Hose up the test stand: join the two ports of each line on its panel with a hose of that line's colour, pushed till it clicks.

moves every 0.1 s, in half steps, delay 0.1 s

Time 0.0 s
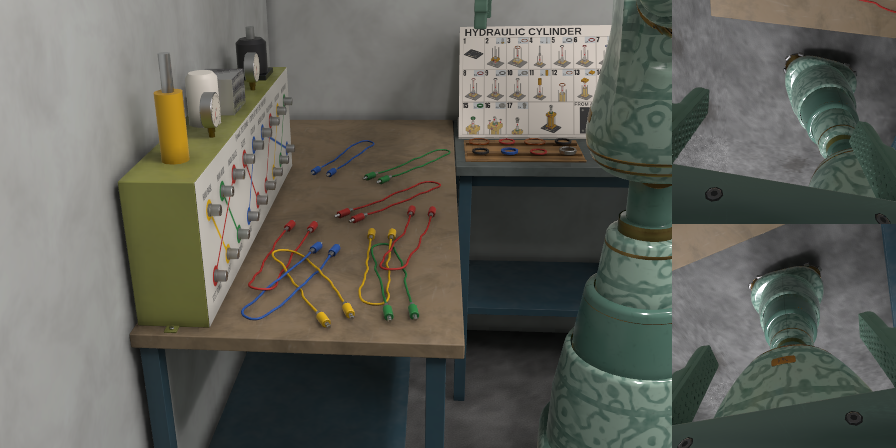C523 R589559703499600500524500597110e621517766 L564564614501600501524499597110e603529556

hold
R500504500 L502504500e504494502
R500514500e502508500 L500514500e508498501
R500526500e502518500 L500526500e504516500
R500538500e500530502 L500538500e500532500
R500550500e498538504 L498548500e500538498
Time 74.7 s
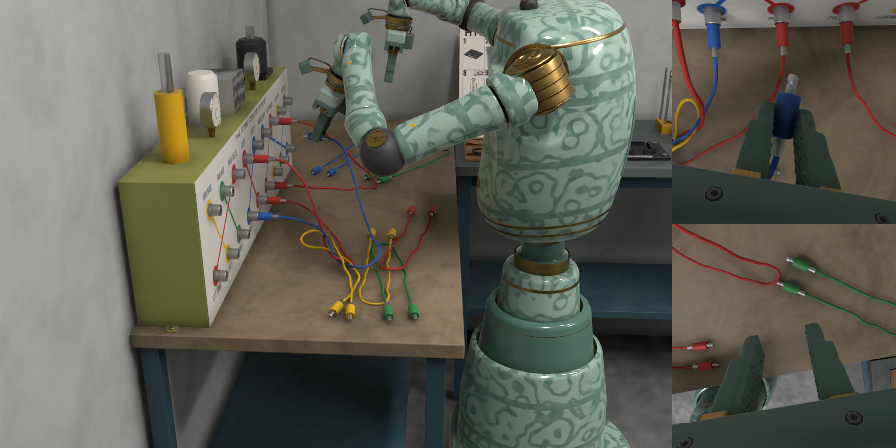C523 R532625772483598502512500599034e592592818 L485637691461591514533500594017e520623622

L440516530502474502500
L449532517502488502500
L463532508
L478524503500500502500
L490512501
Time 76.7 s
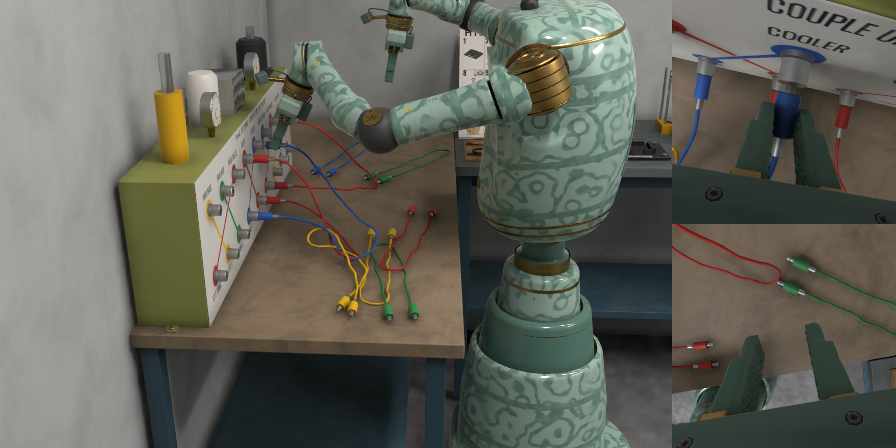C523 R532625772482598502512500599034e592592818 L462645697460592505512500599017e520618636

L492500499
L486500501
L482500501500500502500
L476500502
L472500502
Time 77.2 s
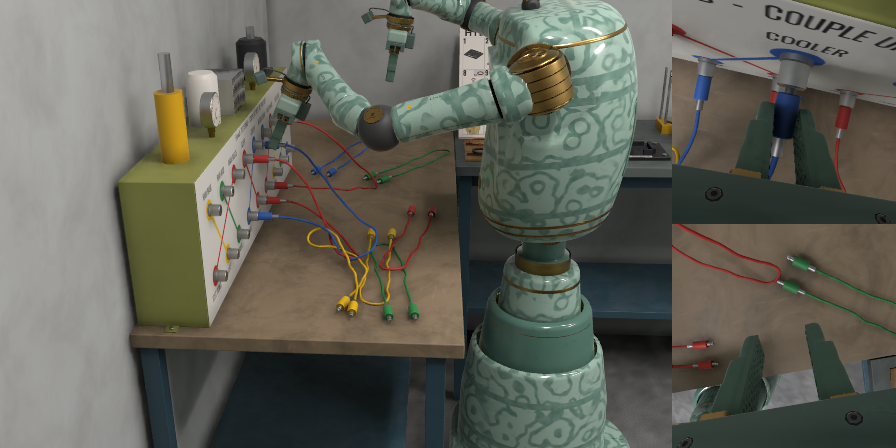C523 R533625772482598502512500599034e592592818 L462645697461592505512500599017e520618637

L472500502
hold
hold
L484500501
L490500499
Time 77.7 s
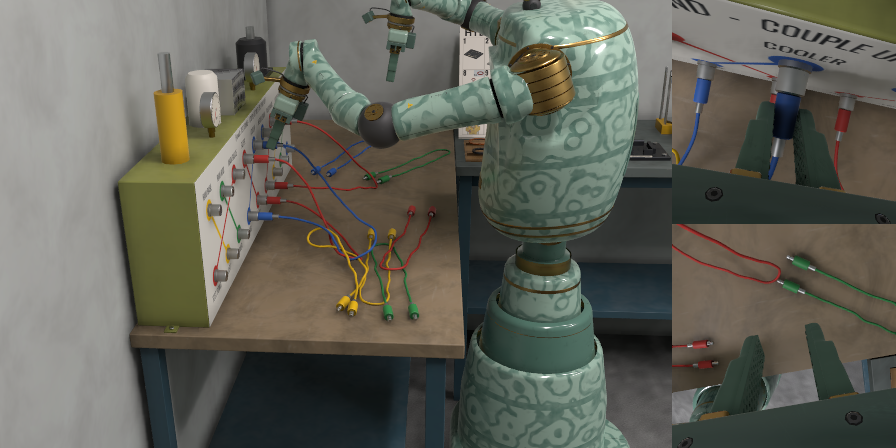C523 R533625772482598502512500599034e593592818 L461645698462592505512500599017e520617638

L496500500
L500500500
L502498500
hold
hold
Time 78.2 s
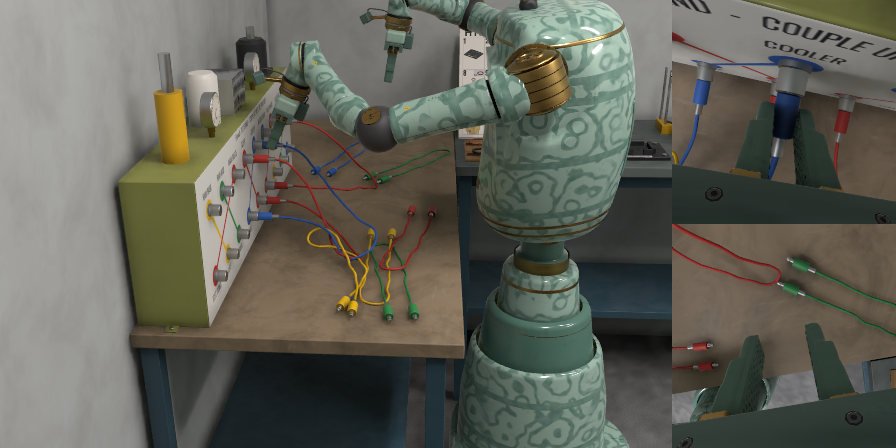C523 R532625772483598502512500599034e592592818 L461645698460592505512500599017e519618637

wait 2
R498504496500496500500 L502498500500500502517
R497508490500492502500
R493516480500486504500 L508488499
R488524471500478504500 L514472499500500500500
R484528463500472506500 L526442498
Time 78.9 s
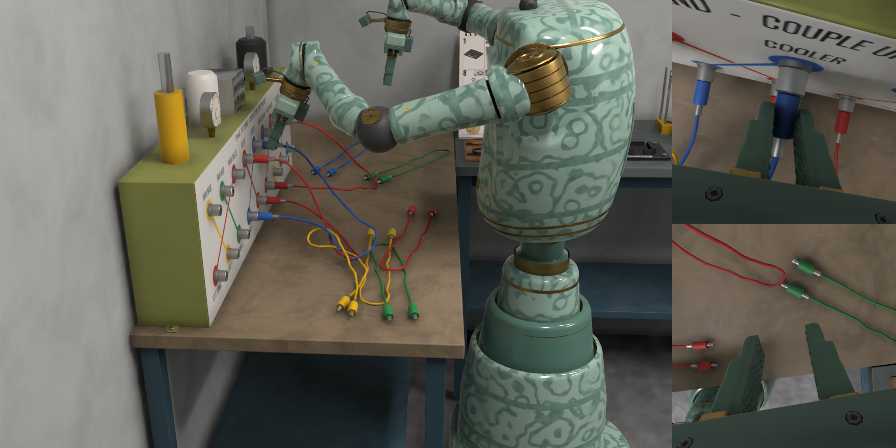C523 R530628770481598501506500600034e591593818 L461645698460591505512500599017e519618637

R485532457500470506500 L534422494
R481538455500468506500 L525414490
R477538456500466506500 L517412481500498498500
R479536456498466506500 L529438452498500494500e484450445
R481536457497468508500 L546470419499500492500e485454395
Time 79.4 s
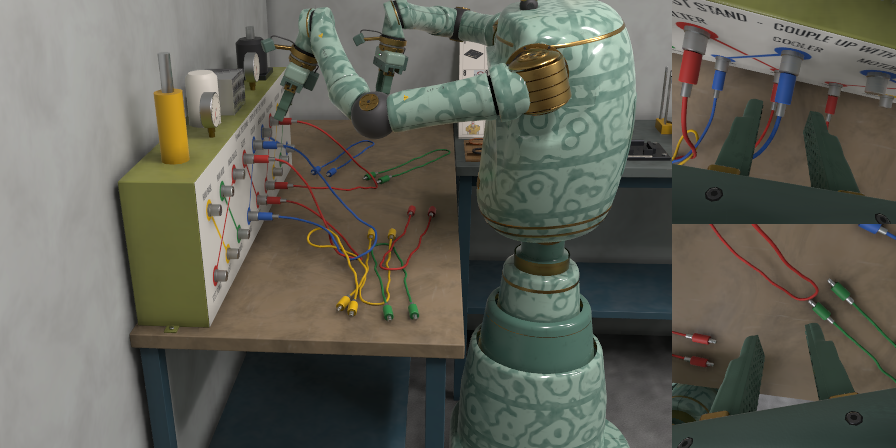C523 R525637759478597495476500597034e583599816 L467625695460591505512500599034e517609635

R481536453497468508500 L553492401499500492500e494464375
R481534455498468506500 L553504399499500490500
R482532463498472504500 L553508401499500488500
R486526469498476504500 L553508401499498488500
R492518477498482504500 L553508399497498490500e531492400
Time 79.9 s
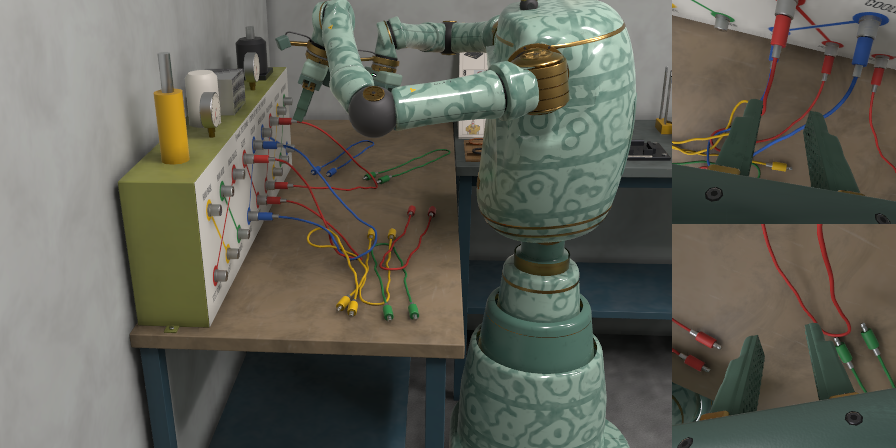C523 R519648747476596486448500586034e576607812 L480621671465594505512499599034e516601605

R495510486498490502500 L555508397497500490500e539496402
R498504494498496502500 L555508399499500488500e546496405
L553506401499500488500e552496409
R502500500500500500500 L553506401499500490500e560498412
L555508399497500490500e570496413
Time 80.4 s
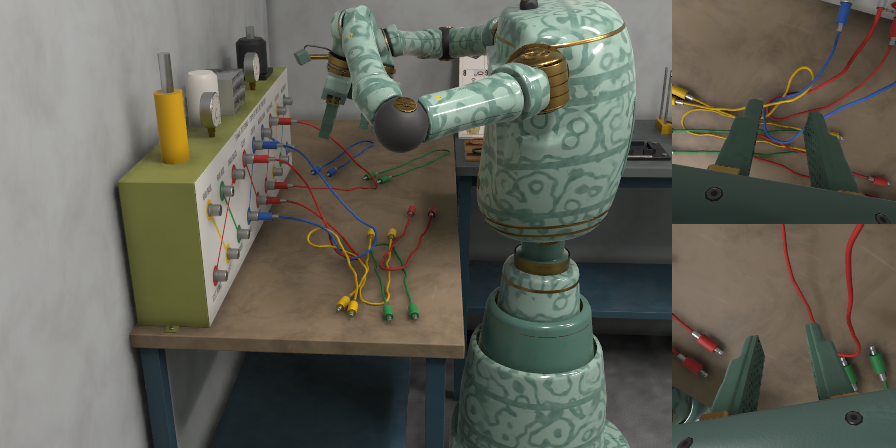C523 R517650744476595482441500580034e575610810 L493623644473596504512499599034e527600579

L553506399497500490500e578498417
L553506401499498490500
L550506409499498490500
L544506419499500492500
L530504440498500494500
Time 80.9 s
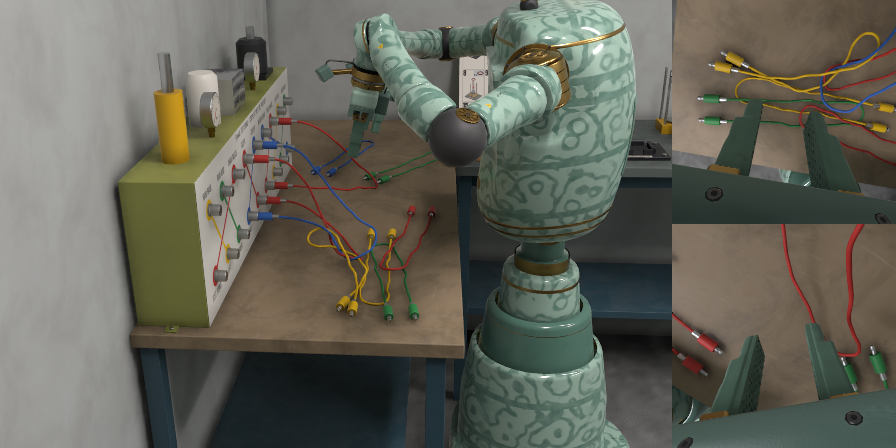C523 R518651744476595482440500580034e575610810 L507625618480598503512499599034e549599557

L519502463
L509500485
L504500496
hold
hold
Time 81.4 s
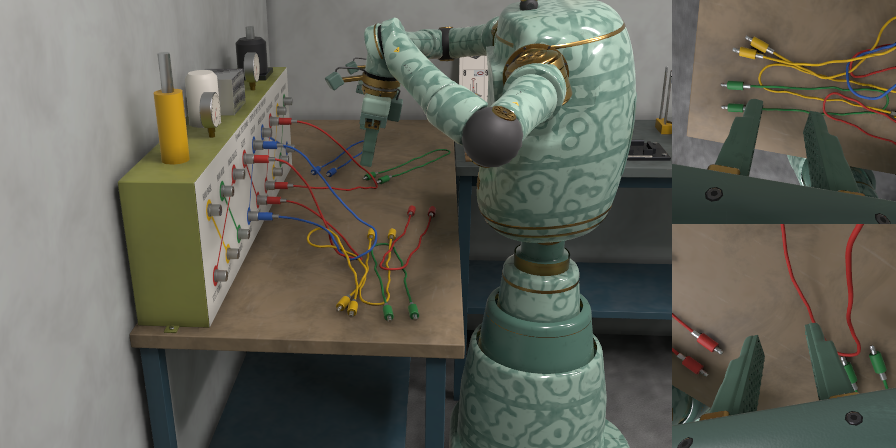C523 R518651744476595482441500580034e575610810 L512625609483598503512500599034e559597551

hold
hold
R502498500
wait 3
B499501500
B499505500
R502498498 B499511500
B498516500
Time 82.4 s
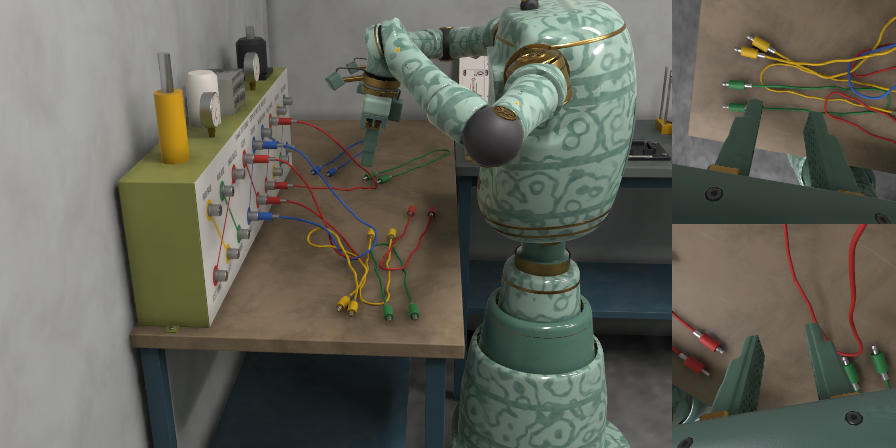C523 R518650743476595482441500580034e575610810 L512625608483598502512500599034e559598550

B497521500
B497527500
B496532500
B495536500
L500500496 B495539500
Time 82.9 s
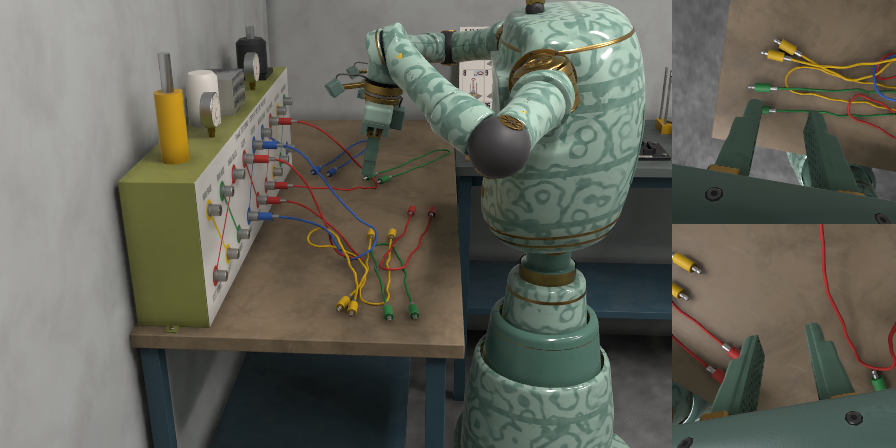C523 R518650728476595482441500580034e575610797 L512625593483598502512500599034e559597537

B495543500
B495546500
B494549500
B493551500
B493552500
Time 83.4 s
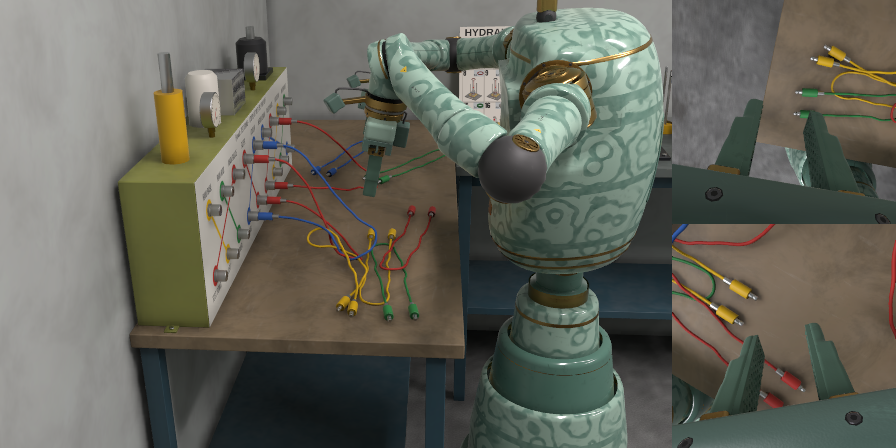C523 R518650703476595482441500580034e575610772 L512625567483599502512500599034e559597513

B494553500
B494553500
B493553500
B493552500
B494550500
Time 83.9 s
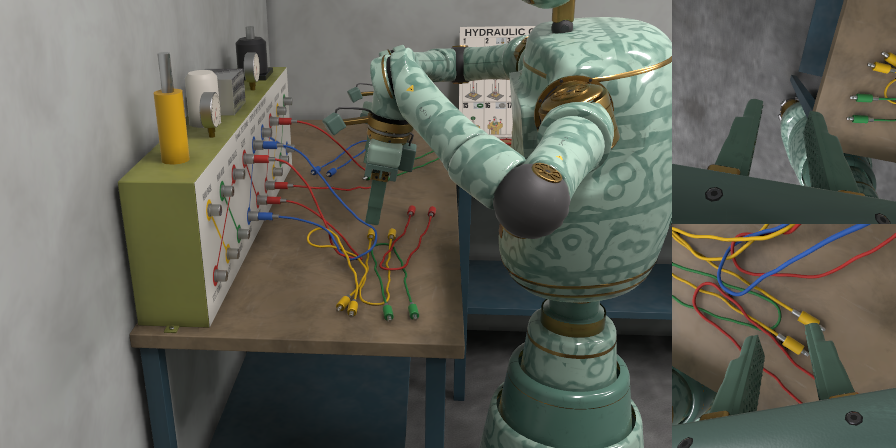C523 R518650673476595482441500580034e575610743 L512625538483598503512500599034e559598483

B494548500
B494545500
B495542500
B496538501
B496534500
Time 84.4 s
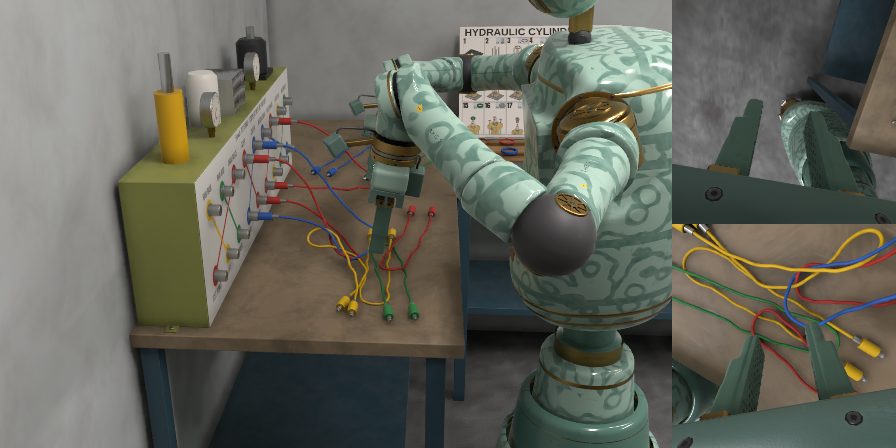C523 R518650648476595482441500580034e574610717 L512625512483598503512499599034e559598457

B496530500
B497525500
B497520500
B498514500
B499509500
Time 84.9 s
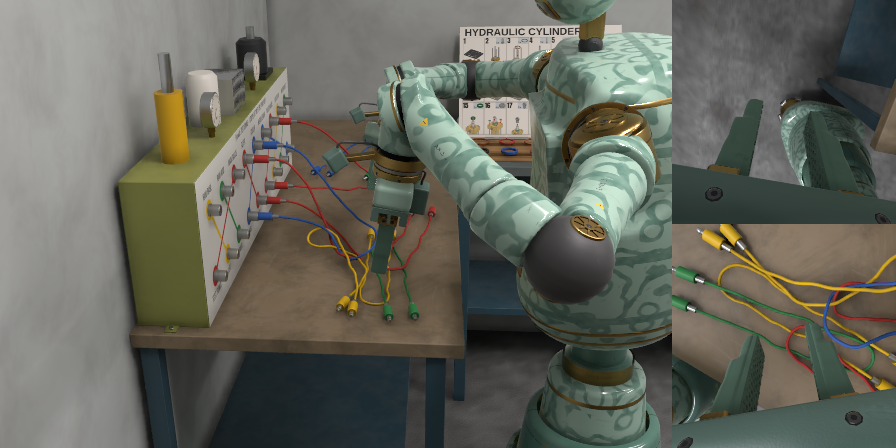C523 R518650633476595482440500580034e574610701 L512625498483598503512499599034e559597441

hold
hold
hold
R500504494500498500500
R497510482500494502500
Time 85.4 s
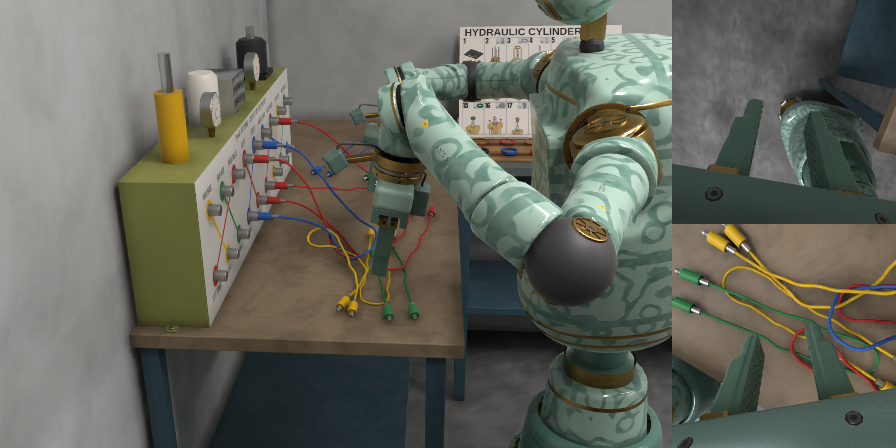C523 R518650632476595482440500580034e574610699 L512625497483598502512500599034e559598439

R492518473498486502500
R488526469498478504500
R484530465498472504500
R483534459496468504500
R481536457494468504500
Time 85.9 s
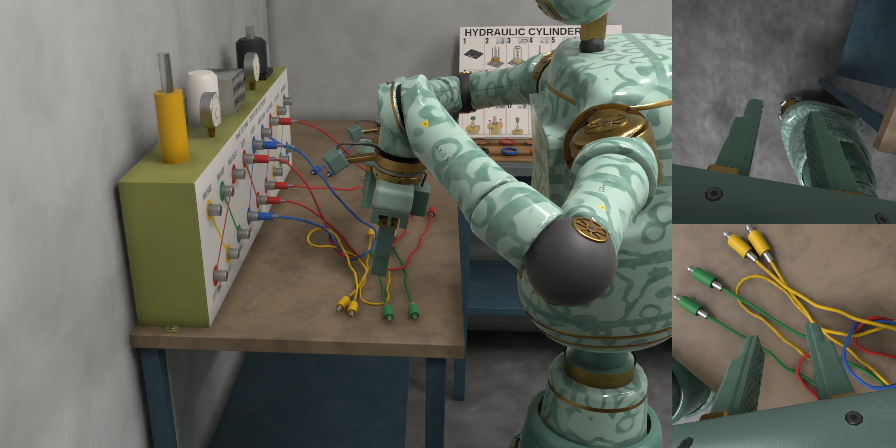C523 R514657624478594476426500567034e570616695 L512625497483598502512500599034e559597439

R481536455494468506500
R481536457496468506500
R483536457496468504500
R483536457494468504500
R483536457494468504500
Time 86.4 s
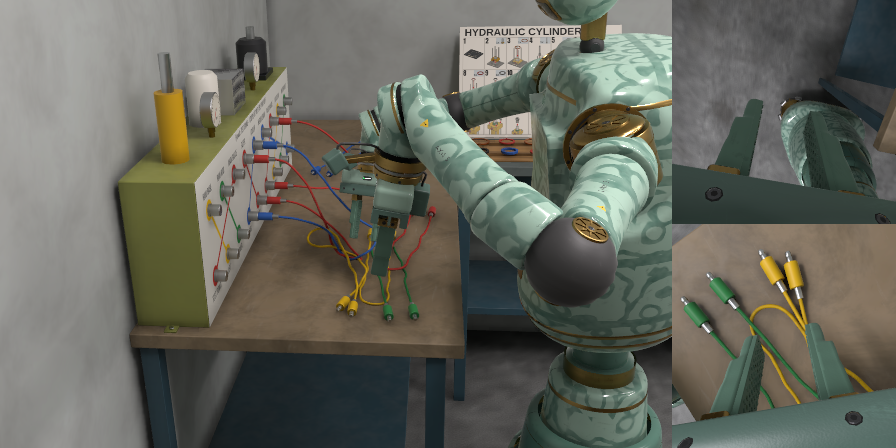C523 R509668611484592465409500541034e564625687 L512625497483598502512500599034e559597439

R485532461494472502500
R488528469496476502500
R491518479498482502500
R495510486498490502500
hold
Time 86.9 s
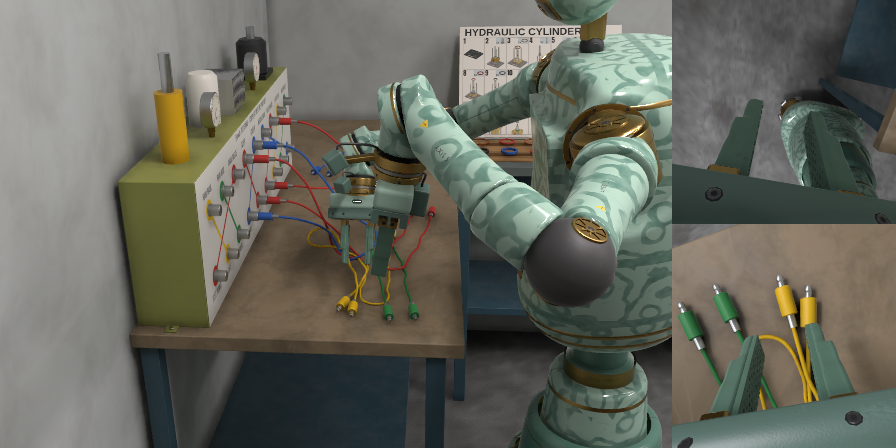C523 R505676603492591459402500519034e559632678 L512625497483598502512500599034e559597439

hold
hold
hold
R499506492500498500500
R497514482500498500496
R494526468500496500500
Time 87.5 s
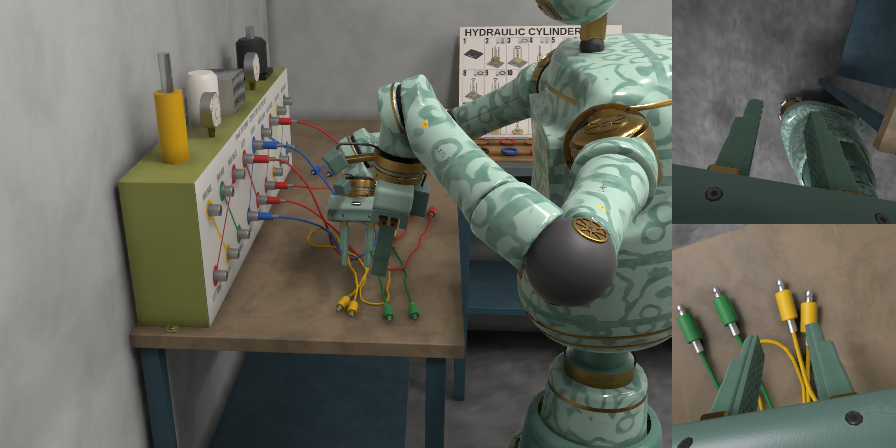C523 R505677602492591458402500518034e559633677 L512625497483598502512500599034e559597439

R491536453500494500497
R490546447500492500500
R491550449500494500500
R494546464500496502500
R498542476
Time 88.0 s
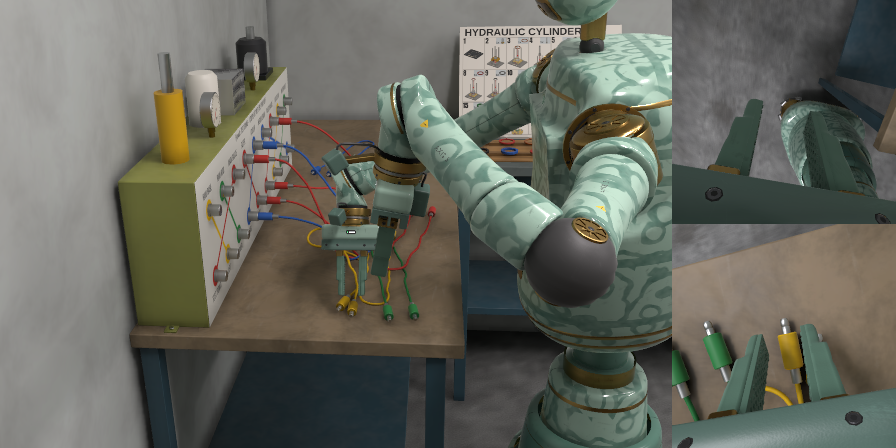C523 R503687590495591458401501512027e554639666 L512625497483598502512500599034e559597439

R499534488
R500522496
R501512516
R504502534
R503500538
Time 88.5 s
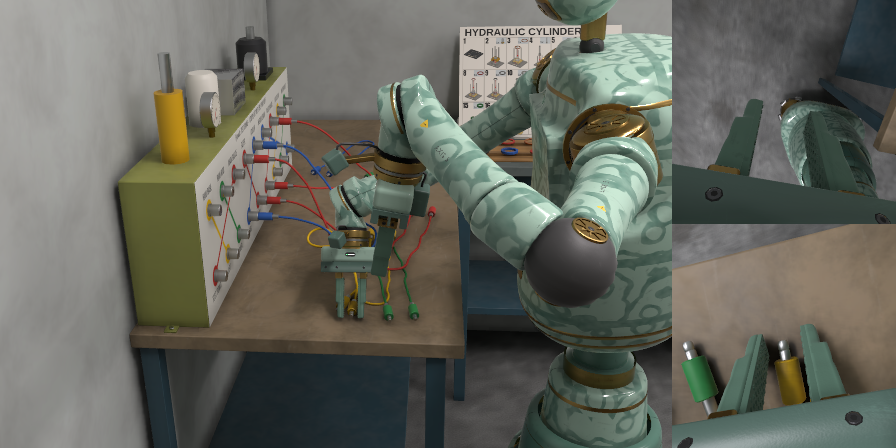C523 R502696588495591458401500511027e556642663 L512625497483598503512500599034e559598439

R504500530
R503502516
hold
hold
R500502500500500500473
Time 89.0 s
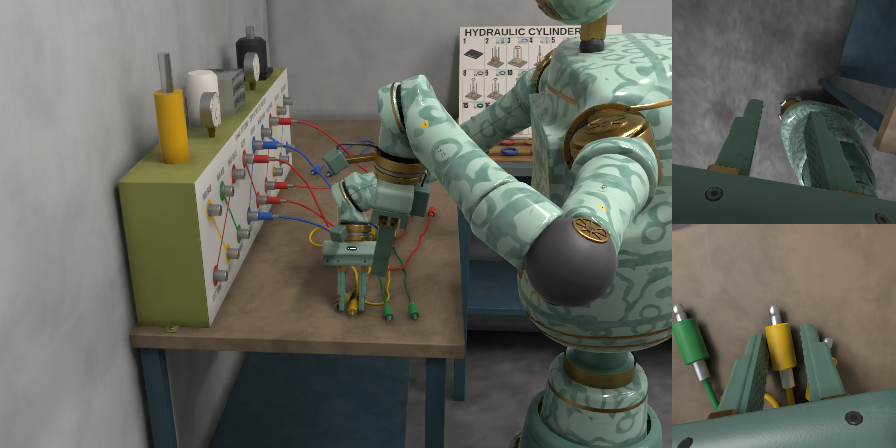C523 R503696594495591458401500512027e558642667 L512625497483598503512500599034e559597439

hold
hold
hold
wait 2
R502490504
R502474506
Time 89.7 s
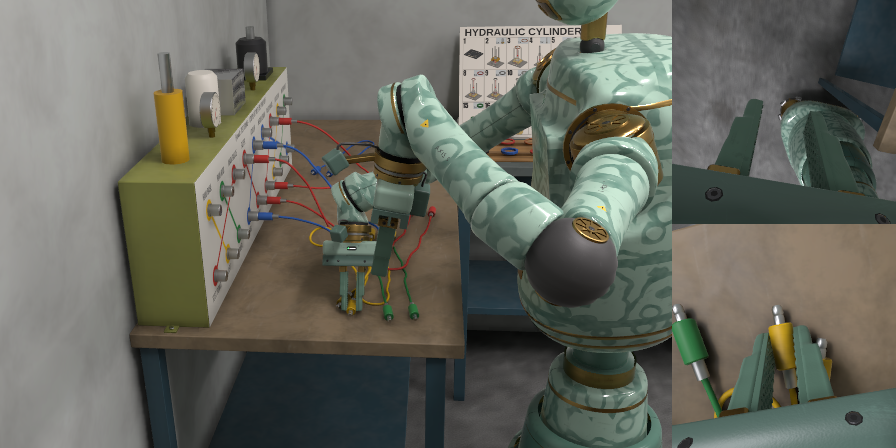C523 R503696594495591458401500512017e558641668 L512625497483598502512500599034e559598439

R501450510
R501430514
R497416520500508498500
R490416523500518498500
R476436524500532498500
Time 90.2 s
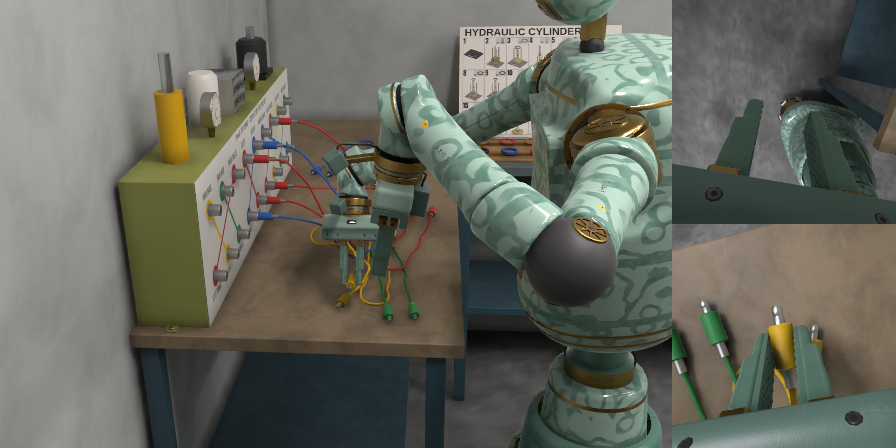C523 R502681598494591458401500514017e556635673 L512625497483598503512500599034e559597439

R464458526500546500500e499482512
R458474525500552500500e500492506
R460482525500552500500
R460484525500552500500
R458484525500552500500
